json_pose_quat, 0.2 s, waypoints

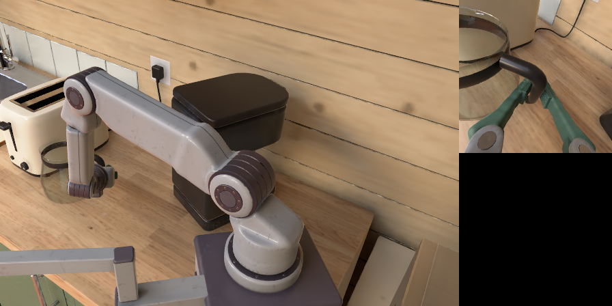R 463 281 69, 86 -10 -50, -11 -99 -1, 9. Camera -397 171 718, 79 -21 -57, -21 -98 6
{"arm": {"position": [0.463, 0.281, 0.069], "rotation": [0.026, 0.863, -0.051, 0.501], "gripper": 0.009}}

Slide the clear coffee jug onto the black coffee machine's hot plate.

{"arm": {"position": [0.463, 0.279, 0.078], "rotation": [0.009, 0.860, -0.051, 0.508], "gripper": 0.000}}
